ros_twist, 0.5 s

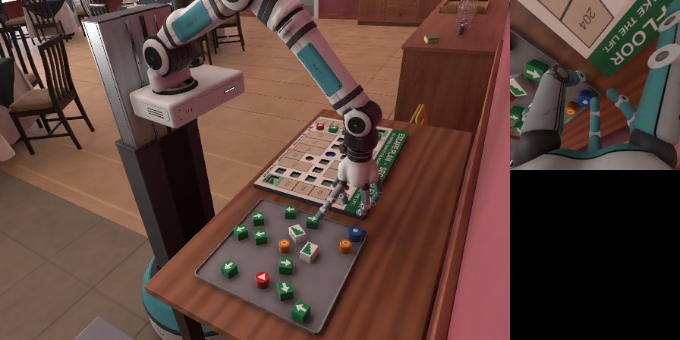R 666 40 65, 0 0 -100, 100 -10 0, 40, tips 0 -28 147, 112 -36 129, 17 23 146, -17 23 146, -113 -37 129. Base. Camera 956 -676 689, -55 63 -55, 78 61 -9

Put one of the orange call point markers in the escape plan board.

twist: {linear: {x: 0.052, y: -0.197, z: -0.020}, angular: {x: 0.00, y: -0.01, z: -0.09}}
gripper: {position: 0.041}
thumb: {thumb_x: 0.000, thumb_y: 0.000, thumb_z: 0.000}
index: {index_x: 0.000, index_y: 0.000, index_z: 0.000}
middle: {middle_x: 0.000, middle_y: 0.000, middle_z: 0.000}
ring: {ring_x: 0.000, ring_y: 0.000, ring_z: 0.000}
little: {little_x: 0.000, little_y: 0.000, little_z: 0.000}
cmd_vel: {linear: {x: 0.000, y: 0.000}, angular: {z: 0.000}}
